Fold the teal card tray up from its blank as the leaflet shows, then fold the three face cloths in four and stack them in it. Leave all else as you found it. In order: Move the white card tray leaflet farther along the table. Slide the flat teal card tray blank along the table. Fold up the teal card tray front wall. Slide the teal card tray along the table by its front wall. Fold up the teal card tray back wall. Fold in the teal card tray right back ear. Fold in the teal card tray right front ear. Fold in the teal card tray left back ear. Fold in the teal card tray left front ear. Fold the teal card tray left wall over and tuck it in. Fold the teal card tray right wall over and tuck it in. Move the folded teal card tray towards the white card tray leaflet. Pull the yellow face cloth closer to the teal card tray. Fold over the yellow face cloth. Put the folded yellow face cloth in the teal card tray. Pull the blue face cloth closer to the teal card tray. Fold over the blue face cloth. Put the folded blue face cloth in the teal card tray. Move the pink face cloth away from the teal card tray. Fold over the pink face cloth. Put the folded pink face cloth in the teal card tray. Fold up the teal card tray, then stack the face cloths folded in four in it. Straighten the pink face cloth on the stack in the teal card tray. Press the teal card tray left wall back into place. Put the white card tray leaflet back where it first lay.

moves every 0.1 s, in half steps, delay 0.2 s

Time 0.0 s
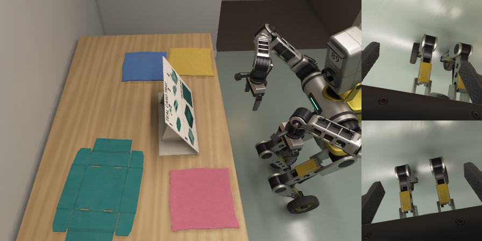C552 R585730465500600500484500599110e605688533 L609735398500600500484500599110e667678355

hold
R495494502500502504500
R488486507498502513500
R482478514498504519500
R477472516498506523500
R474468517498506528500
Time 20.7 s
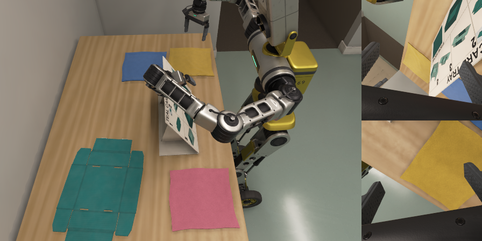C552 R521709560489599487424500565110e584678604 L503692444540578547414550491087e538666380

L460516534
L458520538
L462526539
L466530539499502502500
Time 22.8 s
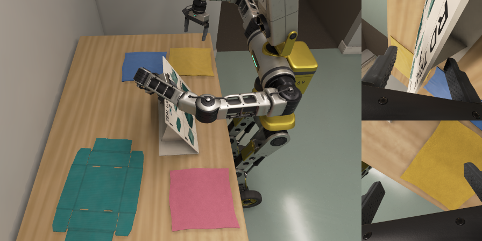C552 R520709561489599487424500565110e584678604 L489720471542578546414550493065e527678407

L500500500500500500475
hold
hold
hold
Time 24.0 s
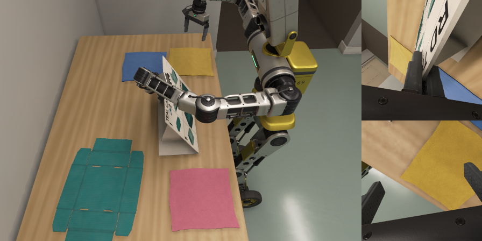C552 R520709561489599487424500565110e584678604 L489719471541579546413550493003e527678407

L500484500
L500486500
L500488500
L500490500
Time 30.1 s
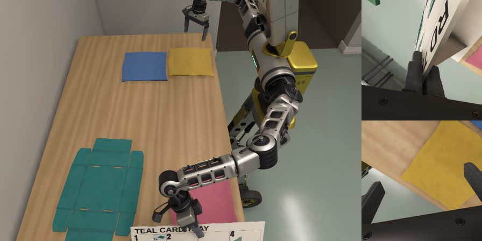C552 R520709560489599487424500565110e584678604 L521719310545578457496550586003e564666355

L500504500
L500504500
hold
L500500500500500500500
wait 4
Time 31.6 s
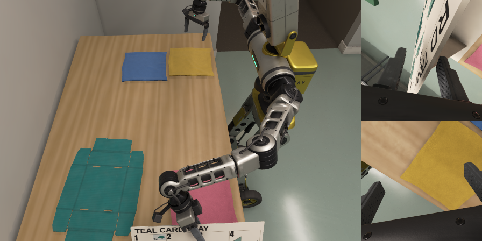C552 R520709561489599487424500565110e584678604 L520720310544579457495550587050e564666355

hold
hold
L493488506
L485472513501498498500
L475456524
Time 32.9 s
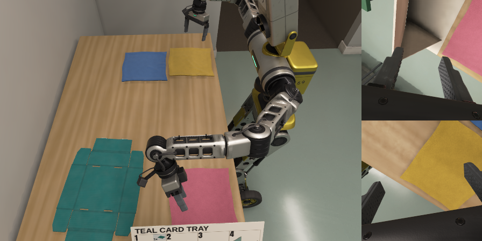C552 R520709561489599487424500565110e584678604 L505707335532586460493544589050e559659360

L463530573513510528500
L462534571515510529500
L461536568516510527500e511506492
L460536561514510527500
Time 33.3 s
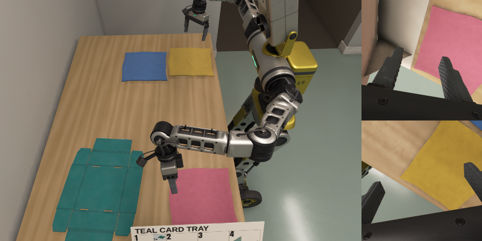C552 R520709561489599487424500565110e584678604 L496713352510594467492533594050e562661358

L457536555513510528500
L451540548515510529500
L447542541515510529500
L443548537513510528500
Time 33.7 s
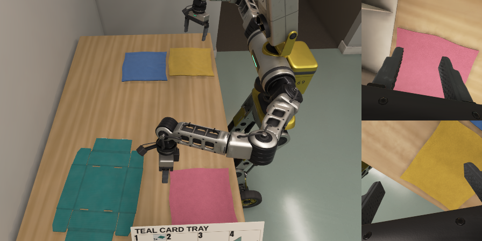C552 R520709561489599487424500565110e584678604 L486722364487597477493522597050e563664357

L437554535513510528500
L433558530513510528500
L432562528512510526500
L432564523510510525500e472530518
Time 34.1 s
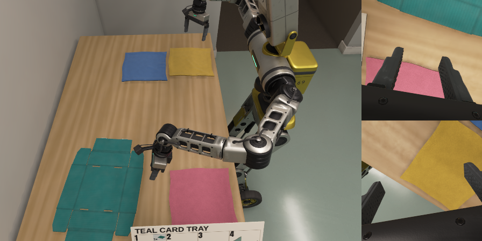C552 R520709561489599487424500565110e584678604 L473733372465593489497511599050e560671357

L432562519510508525500
L439556513509508522500
L450548507507506519500
L463534503505504513500
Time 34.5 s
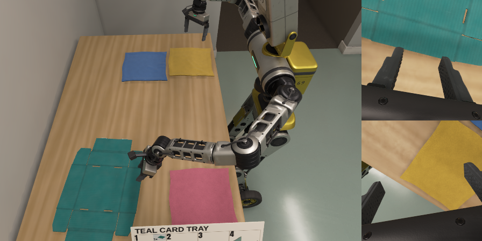C552 R520709561489599487424500565110e584678604 L458747376449586499502502600050e553678362

L475522501503504508500
L487512498502502505500
hold
hold
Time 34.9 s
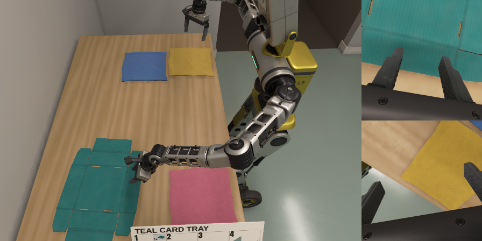C552 R520709561489599487424500565110e584678604 L452752377443582503505500600050e551683364

hold
L492512503500500500540
L487526505500500500540
L483544508498500499540
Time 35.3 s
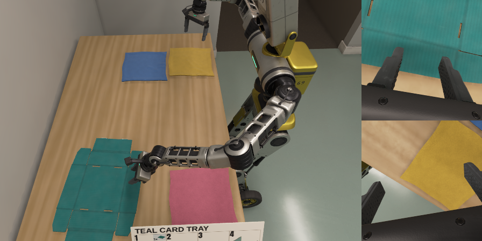C552 R520709561489599487424500565110e584678604 L452753377443582503504500600060e550684365

L480556506498500499520
L480562504
L484560501499500502500
L489548499
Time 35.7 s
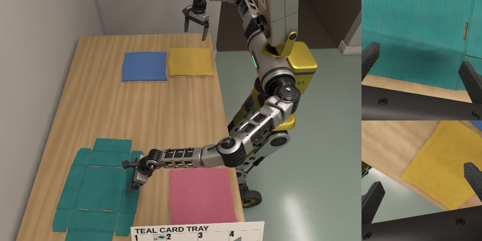C552 R520709561489599487424500565110e584678604 L447765378443582503505500600110e545692371

L494534499
L498518499
hold
hold
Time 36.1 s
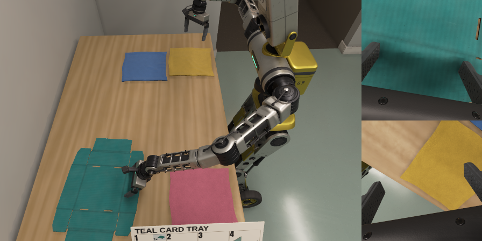C552 R520709561489599487424500565110e584678604 L446773378443582502505500600110e543698376

hold
L500502500
hold
L500504500
L500506500
L500506500
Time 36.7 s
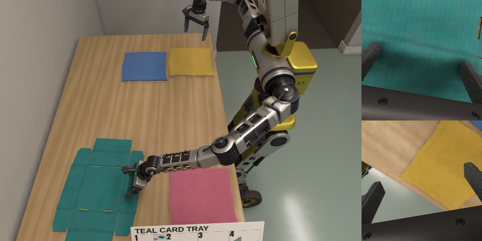C552 R520709561489599487424500565110e584678604 L446773378443582502505501600110e543698376

L500506500
L500506500
L500506500
L500508500500502500500
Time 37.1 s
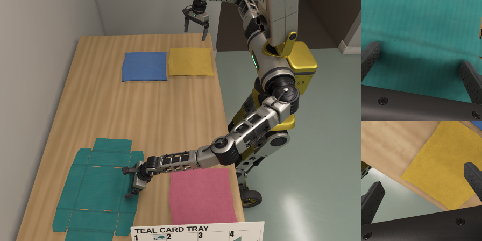C552 R520709561489599487424500565110e584678604 L446774378443582502504500600110e543699376

L500510500
L500502500500500500500
hold
hold
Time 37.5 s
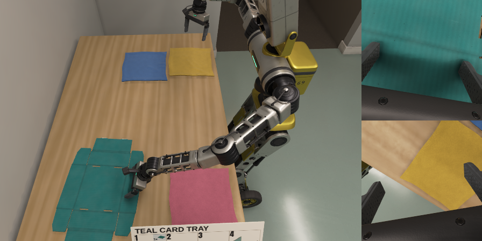C552 R521709561489599487424500565110e584678604 L446774378442582503505500600110e543699376

hold
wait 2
L501502503
L502504514
L504508529
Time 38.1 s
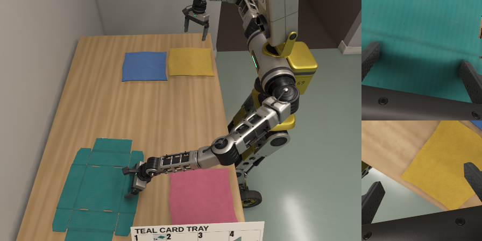C552 R520709561489599487424500565110e584678604 L446774378442582503505500600109e543699376

L506510543499500497500
L511510556
L517510568499500497500
L519512573
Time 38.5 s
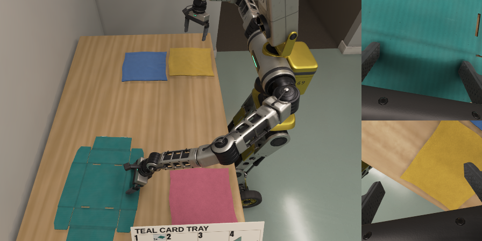C552 R521709560489599487424500565110e584678604 L447774386442582502504500600109e542697376

L520512576501500498500
L520514576
L522514575499500497500
L524514575500500496500
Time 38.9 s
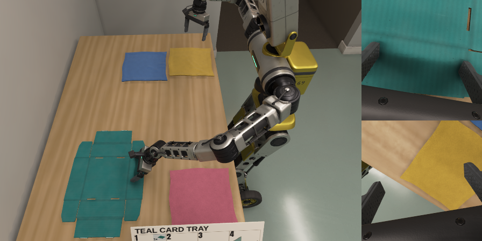C552 R521709561489599487424500565110e584678604 L450774401442581502503500600109e541695377

L525514574
L524514575499500497500
L526516576499500497500
L527516575500500496500
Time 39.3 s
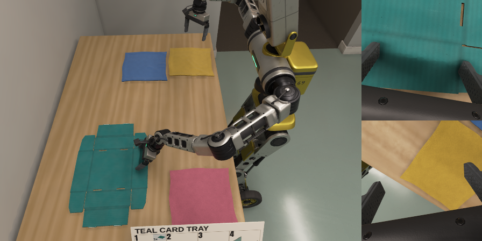C552 R521709560489599487424500565110e584678604 L454774416442582501501500600109e539696380

L529516575501500494500
L527516575
L530516576501500494500
L532516577
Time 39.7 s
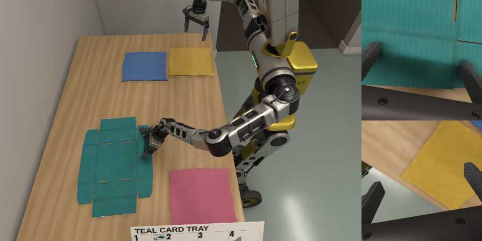C552 R521709560489599487424500565110e584678604 L459774430443582500500500600110e537698385

L531516574501500494500
L533516571
L537514571499500493500
L544514571499500493500
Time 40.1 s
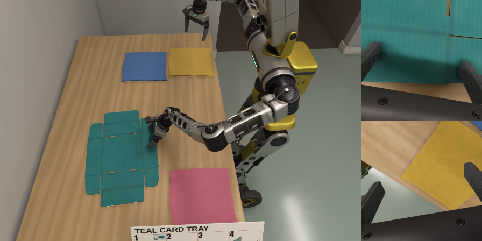C552 R521709560489599487424500565110e584678604 L464774445444583499498500600109e534700392

L545514563500500491500
L551514560501500489500
L555514557500500487500
L559516554500500487500
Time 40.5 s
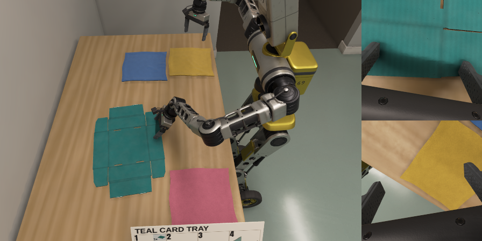C552 R521709560489599487424500565110e584678604 L473774458448585498496500600110e532702399

L561514549500500487500
L566512547502500486500
L566512542504500486500
L567510536504498486500
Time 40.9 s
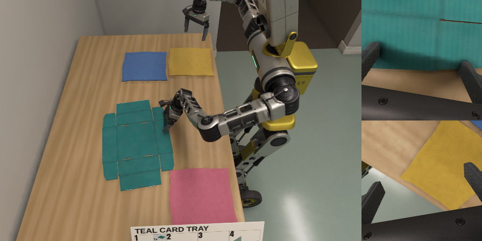C552 R521709561489599487424500565110e584678604 L485775468454589497496502600110e532704405

L572510530504498486500
L575510524504498486500
L574508517504498486500
L575506511503498484500
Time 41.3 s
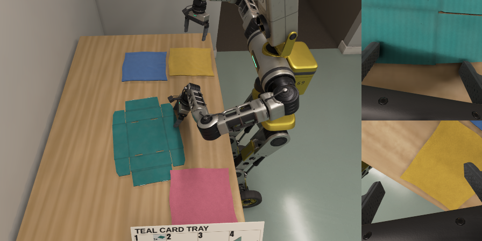C552 R520709561489599487424500565110e584678604 L499775475462592497496501600110e532707407

L574504506503498484500
L574502506503498484500
L571500505502500486500
L569500504502500487500
